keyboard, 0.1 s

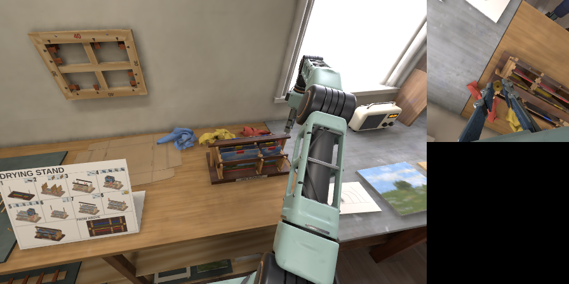R 352 516 681, 0 100 0, -59 0 -81, 22. Base. Camera 747, 0 67 75, 100 0 0

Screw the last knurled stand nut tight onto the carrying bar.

> f2 w1 x8
